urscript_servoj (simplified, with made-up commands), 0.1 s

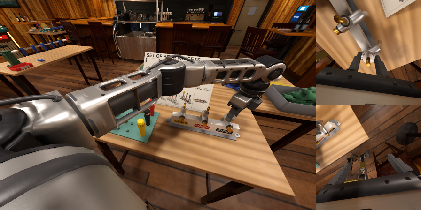R joints 119 61 -89 106 112 -111 50, 377 -281 311, 0 0 -100, 0 -100 0, 110. L joints 88 -6 -85 47 84 -92 119, 535 -42 117, 0 0 -100, 92 -40 0, 38. Torso joints 453. Base. Head 34 42. Camera 109 47 453, 61 42 -67, 57 -82 0
right: servoj([2.0830, 1.0607, -1.5449, 1.8517, 1.9630, -1.9458, 0.8700])
right: rq_move(0)
left: servoj([1.5275, -0.0960, -1.4818, 0.8274, 1.4723, -1.6119, 2.0782])
left: rq_move(166)
set_torso([0.453])
set_base([0.000, 0.000, 0.0000])
set_head([0.6016, 0.7346])

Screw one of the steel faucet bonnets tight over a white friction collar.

right: servoj([2.0824, 1.0616, -1.5452, 1.8522, 1.9624, -1.9450, 0.8698])
left: servoj([1.5263, -0.0984, -1.4796, 0.8258, 1.4688, -1.6133, 2.1175])
set_head([0.5997, 0.7334])
